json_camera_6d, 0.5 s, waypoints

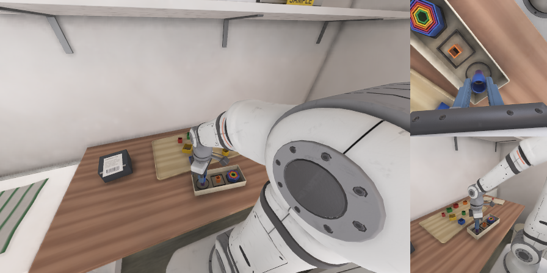R -10 172 586, 0 78 62, -37 58 -73, 26. Base. Camera 560, 0 -79 -62
{"arm": {"position": [-0.010, 0.172, 0.586], "rotation": [0.927, 0.232, -0.294, -0.375, 0.576, -0.727], "gripper": 0.026}, "base": [0.000, 0.000, 0.000]}

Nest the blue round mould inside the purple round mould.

{"arm": {"position": [-0.011, 0.197, 0.606], "rotation": [0.927, 0.232, -0.294, -0.374, 0.576, -0.727], "gripper": 0.041}, "base": [0.000, 0.000, 0.000]}
